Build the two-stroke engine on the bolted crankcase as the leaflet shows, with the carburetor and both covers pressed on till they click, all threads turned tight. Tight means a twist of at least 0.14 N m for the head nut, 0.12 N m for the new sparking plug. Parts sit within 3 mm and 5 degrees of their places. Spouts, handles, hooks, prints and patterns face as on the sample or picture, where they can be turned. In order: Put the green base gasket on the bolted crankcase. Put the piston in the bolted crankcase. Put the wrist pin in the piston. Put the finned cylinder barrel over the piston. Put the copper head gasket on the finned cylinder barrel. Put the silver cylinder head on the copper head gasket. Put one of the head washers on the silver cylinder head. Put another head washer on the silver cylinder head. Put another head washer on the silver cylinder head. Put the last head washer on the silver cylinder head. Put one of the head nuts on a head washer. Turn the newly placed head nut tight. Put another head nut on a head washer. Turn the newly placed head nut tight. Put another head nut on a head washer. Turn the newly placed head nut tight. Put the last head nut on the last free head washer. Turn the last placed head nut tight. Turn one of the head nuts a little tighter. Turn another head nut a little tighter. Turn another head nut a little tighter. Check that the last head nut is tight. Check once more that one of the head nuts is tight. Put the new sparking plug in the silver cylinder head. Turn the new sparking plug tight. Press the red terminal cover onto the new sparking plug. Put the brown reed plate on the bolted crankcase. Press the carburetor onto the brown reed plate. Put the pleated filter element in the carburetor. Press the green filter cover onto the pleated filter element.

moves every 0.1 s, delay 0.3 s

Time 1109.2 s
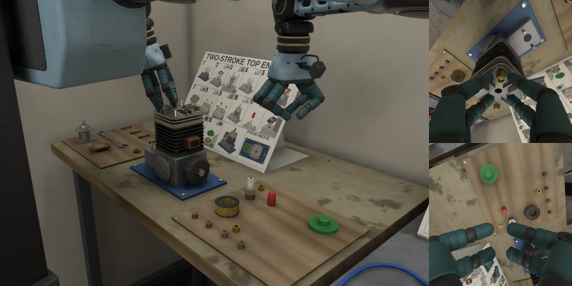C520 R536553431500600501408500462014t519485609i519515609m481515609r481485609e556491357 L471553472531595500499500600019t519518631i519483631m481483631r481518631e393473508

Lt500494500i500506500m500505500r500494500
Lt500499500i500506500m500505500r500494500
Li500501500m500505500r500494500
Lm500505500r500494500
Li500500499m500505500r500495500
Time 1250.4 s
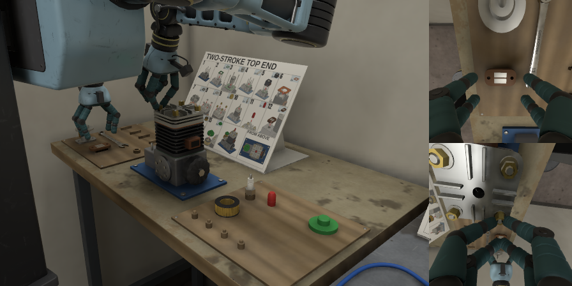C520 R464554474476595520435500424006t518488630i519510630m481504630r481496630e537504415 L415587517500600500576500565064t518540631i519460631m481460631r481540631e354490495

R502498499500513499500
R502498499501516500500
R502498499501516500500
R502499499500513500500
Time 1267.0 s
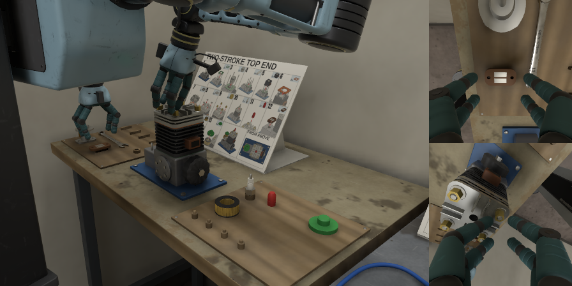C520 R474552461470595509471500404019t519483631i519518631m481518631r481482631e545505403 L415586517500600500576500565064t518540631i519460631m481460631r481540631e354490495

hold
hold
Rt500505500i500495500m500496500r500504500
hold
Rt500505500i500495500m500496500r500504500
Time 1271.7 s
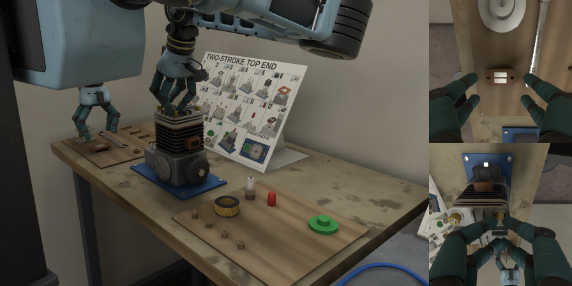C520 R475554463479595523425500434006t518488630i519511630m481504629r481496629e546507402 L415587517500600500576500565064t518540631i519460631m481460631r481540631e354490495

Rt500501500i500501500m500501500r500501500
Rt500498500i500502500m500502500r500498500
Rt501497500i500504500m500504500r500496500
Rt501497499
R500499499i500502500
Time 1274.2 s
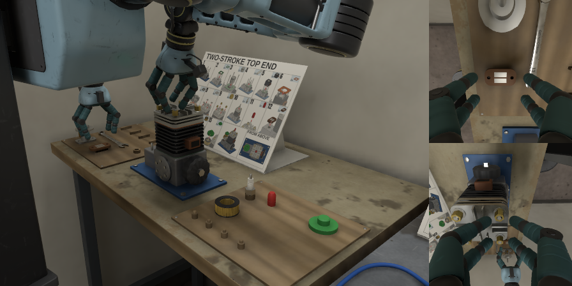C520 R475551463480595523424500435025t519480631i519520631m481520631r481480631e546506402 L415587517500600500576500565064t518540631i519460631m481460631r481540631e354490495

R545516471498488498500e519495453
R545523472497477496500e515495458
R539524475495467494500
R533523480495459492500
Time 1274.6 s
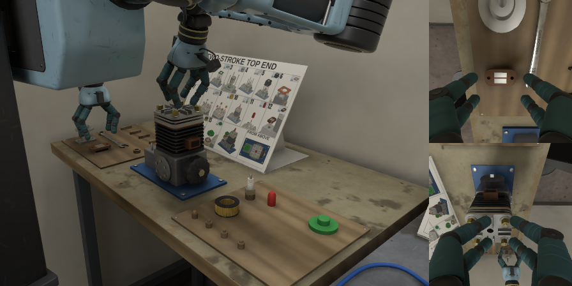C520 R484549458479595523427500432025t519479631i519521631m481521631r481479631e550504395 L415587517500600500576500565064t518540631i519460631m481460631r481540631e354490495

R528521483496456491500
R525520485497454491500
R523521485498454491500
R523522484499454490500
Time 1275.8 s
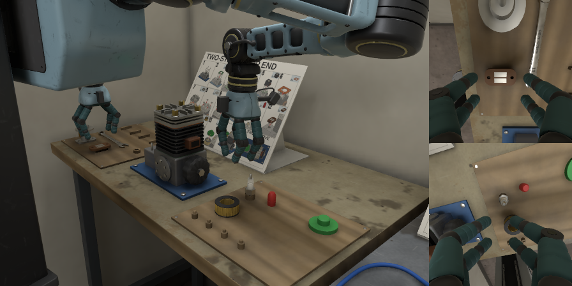C520 R513575440496600498548500412025t519479631i519521631m481521631r481479631e555503378 L415586517500600500576500565064t518540631i519460631m481460631r481540631e354490495

hold
hold
hold
R501502500499500502500
R502505500499500503500
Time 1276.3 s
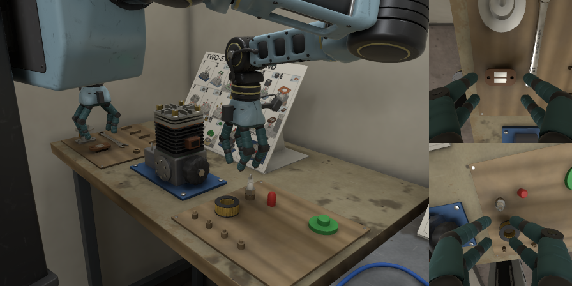C520 R515577439498600498551500414025t519479631i519521631m481521631r481479631e555504377 L415586517500600500576500565064t518540631i519460631m481460631r481540631e354490495

R503512500498500504500
R503519500498500504500
R502524500
R501526499
R500521499
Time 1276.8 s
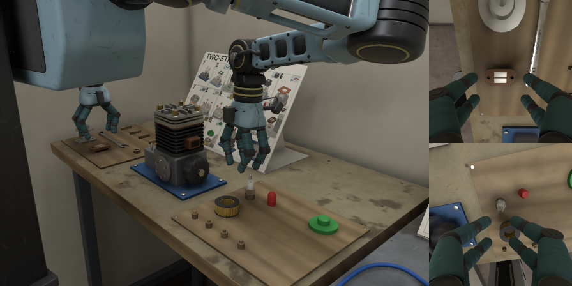C520 R515579439495600497551500414025t519479631i519521631m481521631r481479631e555505377 L415586517500600500576500565064t518540631i519460631m481460631r481540631e354490495

R499516498
R500510499
R500506499
R500503499
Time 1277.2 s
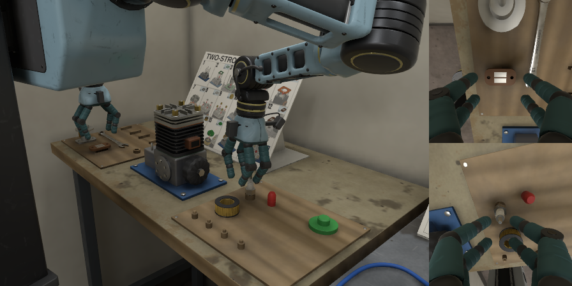C520 R516587440492600495551500414025t519479631i519521631m481521631r481479631e553508378 L415586517500600500576500565064t518540631i519460631m481460631r481540631e354490495

hold
hold
hold
Rt500504500i500496500m500495500r500504500
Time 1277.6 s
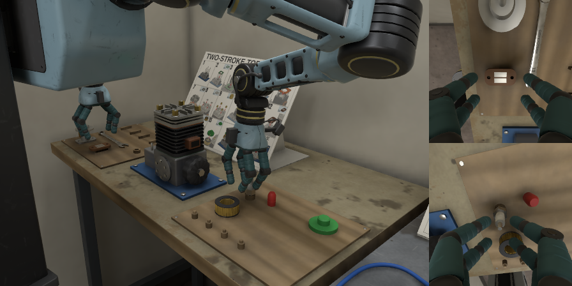C520 R516590440493600496551500414025t519479631i519521631m481521631r481479631e553509378 L415586517500600500576500565064t518540631i519460631m481460631r481540631e354490495

hold
Ri500496500m500495500r500504500
Rt500504500i500496500m500495500r500504500
Ri500496500m500495500r500504500
Rt500504500i500496500m500495500r500504500
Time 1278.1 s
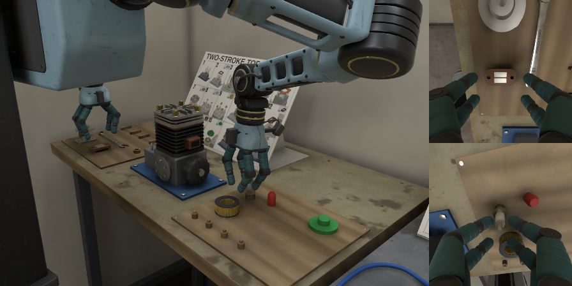C520 R516590440493600496551500414019t519483631i519518631m481517631r481482631e553509378 L415586517500600500576500565064t518540631i519460631m481460631r481540631e354490495

Rt500504500i500496500m500495500r500504500
Rt500502500i500495500m500495500r500504500
Rt500499500i500501500m500495500r500504500
Ri500501500m500495500r500504500
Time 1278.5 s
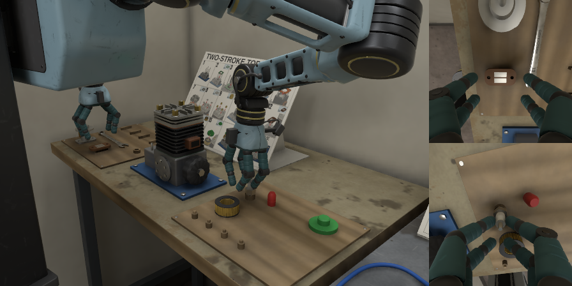C520 R516590440493600496551500414012t519486631i519514631m481512631r481486631e553509378 L415586517500600500576500565064t518540631i519460631m481460631r481540631e354490495

Rt500499500r500504500
Rr500504500
Rt500501500i500497499r500501500
Rt500507498i500488496m500490495r500509496
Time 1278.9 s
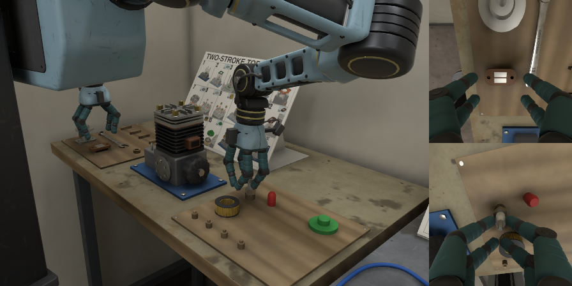C520 R516590440493600496551500414013t519486631i519515631m481506631r481491631e553509378 L415586517500600500576500565064t518540631i519460631m481460631r481540631e354490495

Rt500505500i500495500m500498500r500504500
Rt500503499i500495499m500494498r500506498
Rt500508496i500486494m500486493r500514493
Rt500514493i500477488m500477486r500522487
Rt500515493i500476487m500476485r500523486
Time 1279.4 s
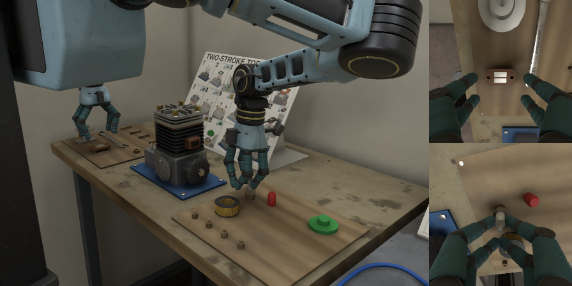C520 R516590440493600496551500414010t519487631i519513632m481505632r481492631e553509378 L415586517500600500576500565064t518540631i519460631m481460631r481540631e354490495

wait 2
R500497499
R500493499e502493502
R499486499500499500500e503491501
R499479499500495500500
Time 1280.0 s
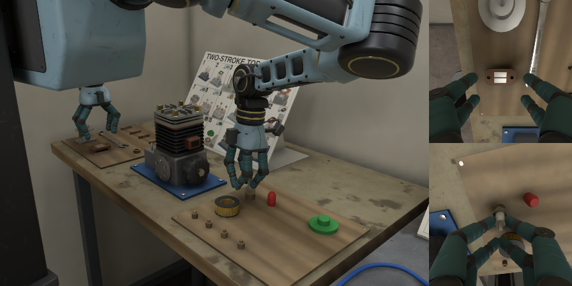C520 R516590440493600496551500414008t519488630i519512631m481504631r481494631e553509378 L415586517500600500576500565064t518540631i519460631m481460631r481540631e354490495

R497470501500486500500
R495462504500476500500
R493458506500467500500
R491458508499461500500
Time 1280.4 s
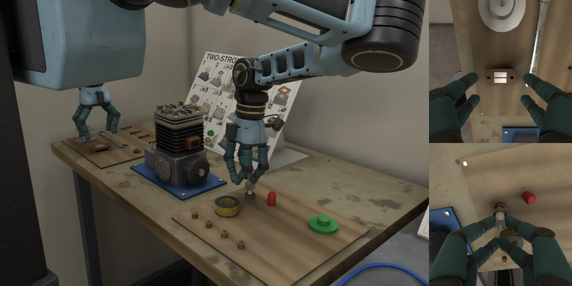C520 R516587440493600496553500415008t519488630i519512631m481504631r481494631e554507378 L415587517500600500576500565064t518540631i519460631m481460631r481540631e354490495

R490461508499458500500
R490463509499457500500
R490466509500457500500
R489468510500457501500
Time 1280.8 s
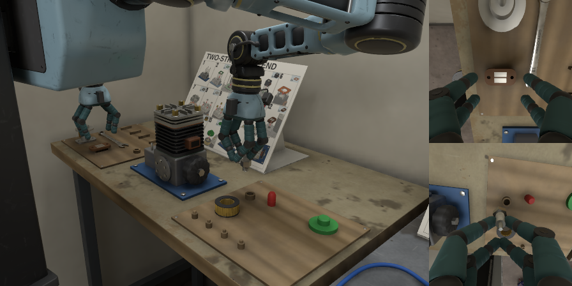C520 R514573442495600493578500438008t519488630i519512631m481504631r481494631e555501381 L415586517500600500576500565064t518540631i519460631m481460631r481540631e354490495

R488470510500457501500
R487472511500456500500
R486474512500456500500
R486475513500456500500
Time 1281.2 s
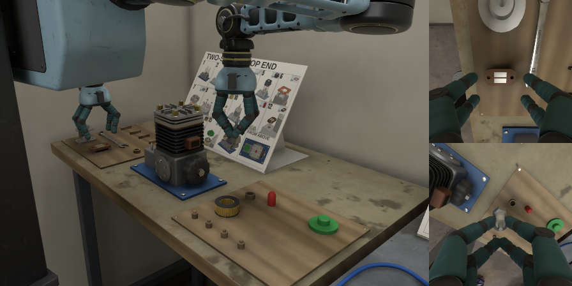C520 R510561445499600491599500484008t519488630i519512631m481504631r481494631e554496388 L415586517500600500576500565064t518540631i519460631m481460631r481540631e354490495

R485476513500456500500e492486522
R484477514500456500500e490485524
R482479515500456500500
R481481517500457500500
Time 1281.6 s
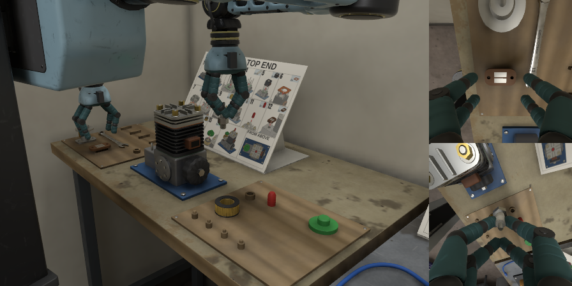C520 R506552450503600492593500536008t519488630i519512631m481504631r481494631e552492395 L415586517500600500576500565064t518540631i519460631m481460631r481540631e354490495

R480482519500457500500
R478484520500457501500
R475487522500457501500
R474491524501458501500
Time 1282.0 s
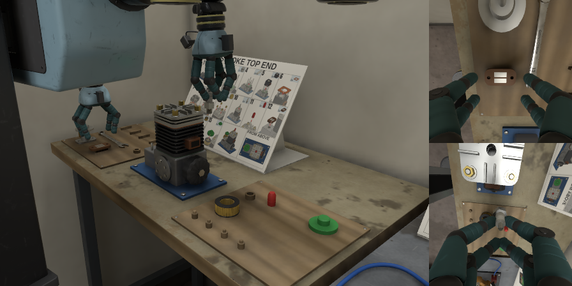C520 R500545455507600494563500578008t519488630i519512631m481504631r481494631e549488403 L415587517500600500576500565064t518540631i519460631m481460631r481540631e354490495

R473496525501461500500
R474501525501466500500
R478504519501476500500
R485505513501485500500
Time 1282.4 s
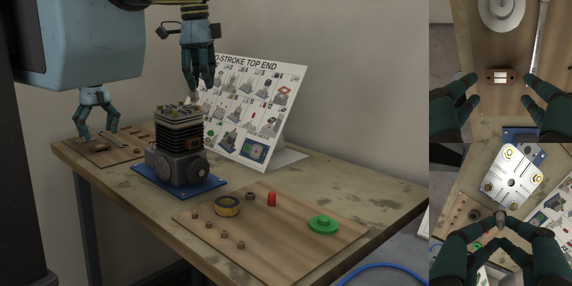C520 R492540463509600498517501599008t519488630i519512631m481504631r481494631e543485412 L415586517500600500576500565064t518540631i519460631m481460631r481540631e354490495

R492504506501492500500
hold
hold
hold
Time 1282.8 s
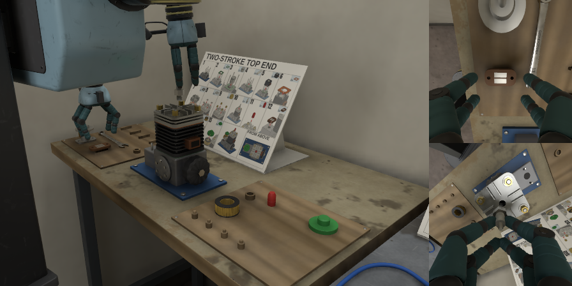C520 R484541471509600501485501599008t519488630i519512631m481504631r481494631e536485419 L415587517500600500576500565064t518540631i519460631m481460631r481540631e354490495

hold
hold
R501501499501500501500
R501502499
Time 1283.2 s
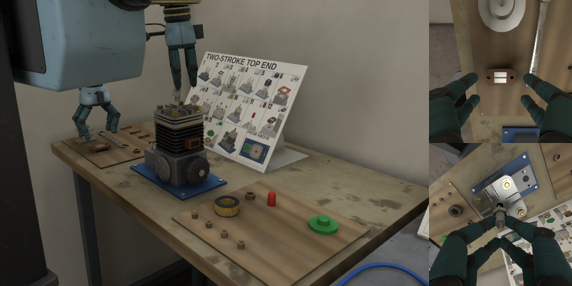C520 R483542472509600502481500598008t519488630i519512631m481504631r481494631e535486420 L415586517500600500576500565064t518540631i519460631m481460631r481540631e354490495

R501504498501500501500
R501505498
R501506498501500500500
R501506498501500500500
R500507498
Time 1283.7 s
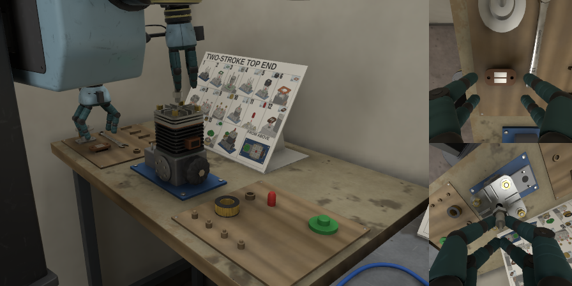C520 R483543472508600503481499598008t519488630i519512631m481504631r481494631e536486419 L415586517500600500576500565064t518540631i519460631m481460631r481540631e354490495

R500507499t500514494i500476487
R500507499
R500506499
R500506498
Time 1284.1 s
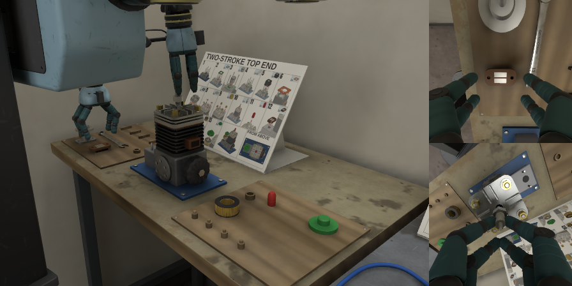C520 R483545472508600503481498598008t519488630i519512631m481504631r481494631e536487419 L415587517500600500576500565064t518540631i519460631m481460631r481540631e354490495

R501506498
R501506498
R500504498
R500503498
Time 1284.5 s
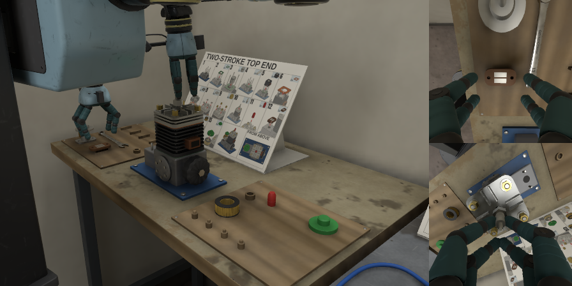C520 R483548472508600503481498598008t519488630i519512631m481504631r481494631e536488419 L415587517500600500576500565064t518540631i519460631m481460631r481540631e354490495

R500503499
R500503499
R500503499
R500503499
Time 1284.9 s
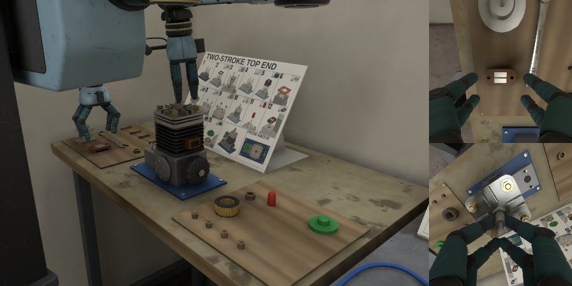C520 R483549472508600503481498598008t519488630i519512631m481504631r481494631e536489419 L415586517500600500576500565064t518540631i519460631m481460631r481540631e354490495

hold
R500500499
hold
hold
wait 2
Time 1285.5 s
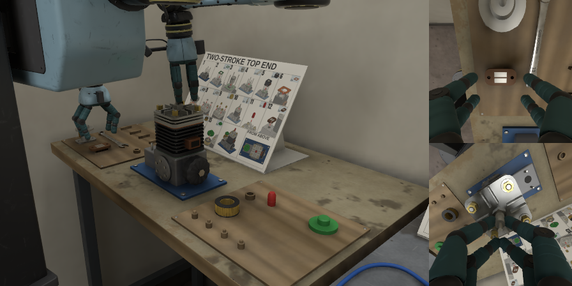C520 R483550472508600503481498598007t518488630i519511631m481504631r481494631e536490419 L415587517500600500576500565064t518540631i519460631m481460631r481540631e354490495

R500500499
R500500499500501500500
R500500498500509500500t500513494i500478488m500478487r500522488
R500500496500519500500
R500500494500534500500
R499500492500546500500t500513495i500479489m500479487r500521488
R497500491500558500500
R495500491500566500500m500479488r500520489
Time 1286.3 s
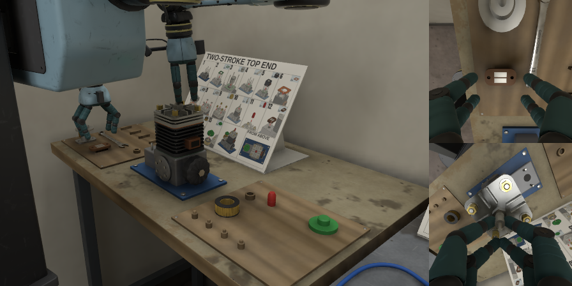C520 R483550471508600502490498600008t518487630i519511631m481504631r481494631e536490419 L415586517500600500576500565064t518540631i519460631m481460631r481540631e354490495

R493500491500570500500
R491500493500572500500
R490500495500572500500
R489500497500573499500
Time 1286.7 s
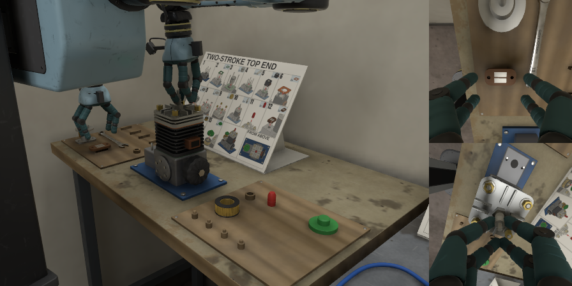C520 R483550469508600497550499587008t518487631i519511631m481504631r481494631e535491419 L415586517500600500576500565064t518540631i519460631m481460631r481540631e354490495

R489500500500573500500
R489500502500573500500
R490500505500572500500
R492500507500572500500
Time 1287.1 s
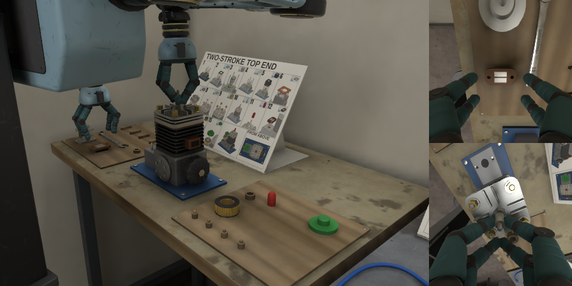C520 R480550466503600492598498519008t518487631i519511631m481504631r481494631e535494420 L415586517500600500576500565064t518540631i519460631m481460631r481540631e354490495

R494500509500573500500
R496500510500573500500
R498500510500573500500
R500500511500573500500
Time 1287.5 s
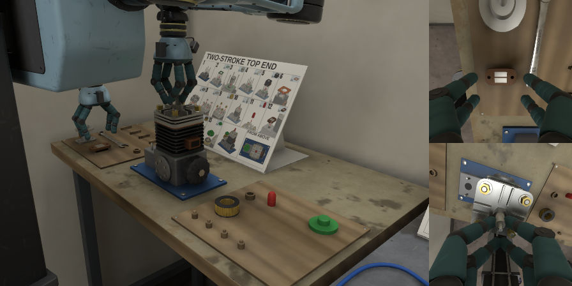C520 R476550467496600492579498439008t518488630i519512631m481504631r481494631e534496420 L415586517500600500576500565064t518540631i519460631m481460631r481540631e354490495

R503500511500572500500
R505500510501572500500
R507500509501572500500
R509500507501573500500e501508497
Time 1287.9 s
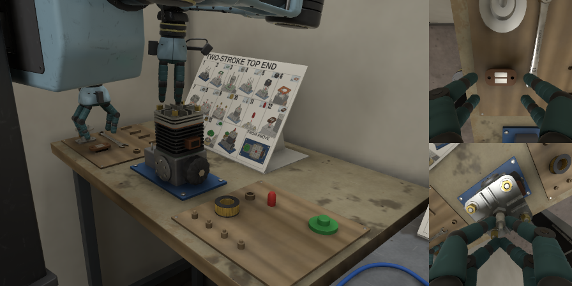C520 R474550471492600497505498400008t518488630i519512631m481504631r481494631e534498419 L415586517500600500576500565064t518540631i519460631m481460631r481540631e354490495

R510500505500573500500
R511500503500572500500
R511500501500568500500t501511495i499478489
R510500499500562500500i499478489
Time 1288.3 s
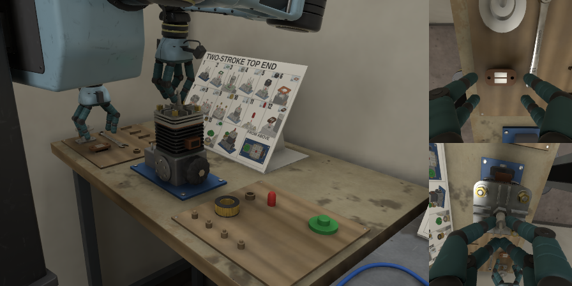C520 R476550474493600505428498431008t518489630i519512631m481504631r481494631e535499419 L415586517500600500576500565064t518540631i519460631m481460631r481540631e354490495

R508500498500551500500i499478489
R506500498500540500500i499478489
R504500498500525500500i499478489
Ri499478489
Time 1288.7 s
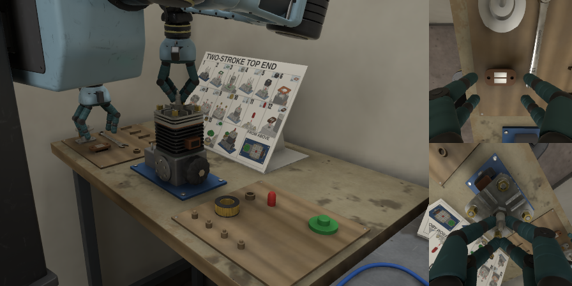C520 R479550476498600508400498505008t519488630i519512631m481504631r481494631e535501418 L415586517500600500576500565064t518540631i519460631m481460631r481540631e354490495

Ri499478489
Ri499478489
hold
hold
